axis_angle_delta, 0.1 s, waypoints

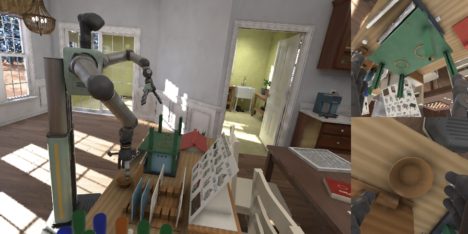R 304 -364 93, 0 0 -100, -18 98 0, 107, tips 0 -63 145, 23 61 147, 0 61 147, -23 61 147. L 496 82 408, 16 -42 -89, 93 36 -1, 126, tips 0 76 145, 23 -74 147, 0 -74 147, -23 -74 147. Base. Camera 295 -1369 709, 25 93 -27, 97 -24 9

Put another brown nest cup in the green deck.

right position: 0.1 0.5 -5.0; rotation: 0.16 -0.28 0.95 0.4; gripper: 10.7; thumb: 0.0 0.0 0.0; index: 0.0 0.0 0.0; middle: 0.0 0.0 0.0; ring: 0.0 0.0 0.0
left position: 0.1 -0.1 -0.1; rotation: 0.09 -0.61 0.79 0.1; gripper: 12.6; thumb: 0.0 0.0 0.0; index: 0.0 0.0 0.0; middle: 0.0 0.1 0.0; ring: 0.0 0.1 0.0
base: 0.0 0.0 0.0
